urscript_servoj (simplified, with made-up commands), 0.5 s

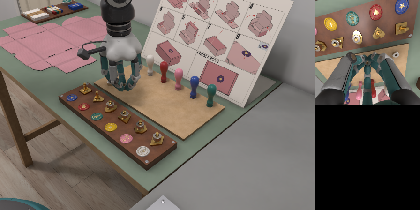R joints 13 39 110 0 31 -50, 544 -114 66, 1 0 -100, 80 60 0, 16, tips 0 -15 146, 14 -5 147, 9 13 147, -10 14 147, -15 -5 147. Torso joints 726. Camera 248 -753 527, 43 67 -61, 85 -53 1
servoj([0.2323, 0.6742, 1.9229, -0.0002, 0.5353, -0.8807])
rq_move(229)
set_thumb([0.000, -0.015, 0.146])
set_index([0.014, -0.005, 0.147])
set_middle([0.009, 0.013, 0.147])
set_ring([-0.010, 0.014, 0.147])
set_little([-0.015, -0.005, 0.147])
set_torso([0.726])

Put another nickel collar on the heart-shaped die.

servoj([0.2088, 0.5453, 2.1586, 0.0002, 0.4339, -0.8578])
rq_move(253)
set_thumb([0.000, -0.010, 0.144])
set_index([0.008, -0.003, 0.144])
set_middle([0.005, 0.007, 0.143])
set_ring([-0.006, 0.008, 0.143])
set_little([-0.008, -0.004, 0.143])
